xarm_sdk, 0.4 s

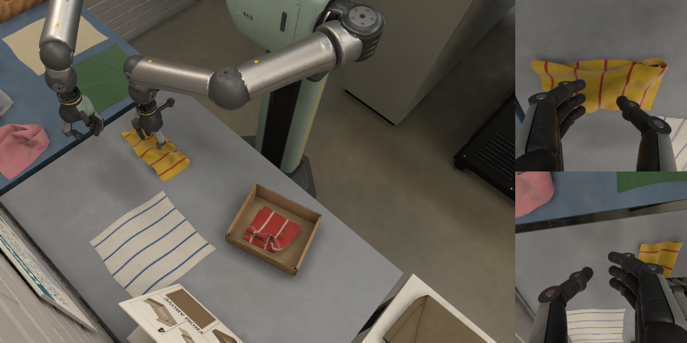R 586 -305 124, 0 1 -100, -99 14 0, 23, tips 0 -21 145, 23 19 147, 0 19 146, -23 19 147. L 447 -170 62, 0 0 -100, 19 98 1, 46, tips 0 33 145, 23 -31 147, 0 -31 147, -23 -31 147. Base. Camera 903 499 1202, -44 -26 -86, -62 78 8
right.set_servo_cartesian([585.5, -305.2, 123.9, 179.9, 0.3, -97.9])
right.set_gripper_position(153)
right.move_thumb(0.0, -21.4, 144.6)
right.move_index(23.0, 19.2, 146.6)
right.move_middle(0.0, 19.1, 146.3)
right.move_ring(-23.0, 19.2, 146.6)
left.set_servo_cartesian([446.5, -170.4, 61.9, 179.7, 0.2, 169.0])
left.set_gripper_position(310)
left.move_thumb(0.0, 32.6, 145.4)
left.move_index(23.0, -31.3, 146.9)
left.move_middle(0.0, -31.1, 146.7)
left.move_ring(-23.0, -31.2, 146.8)
base.move(0.0, 0.0, 0.0)

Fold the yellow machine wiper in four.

right.set_servo_cartesian([585.6, -305.3, 123.8, 179.9, 0.3, -97.9])
right.set_gripper_position(152)
right.move_thumb(0.0, -21.2, 144.3)
right.move_index(23.0, 19.4, 146.6)
right.move_middle(0.0, 19.3, 146.4)
right.move_ring(-23.0, 19.3, 146.5)
left.set_servo_cartesian([446.7, -172.6, 53.9, 179.6, 0.3, 171.2])
left.set_gripper_position(311)
left.move_thumb(0.0, 32.7, 145.3)
left.move_index(23.0, -31.4, 146.8)
left.move_middle(0.0, -31.2, 146.6)
left.move_ring(-23.0, -31.3, 146.7)
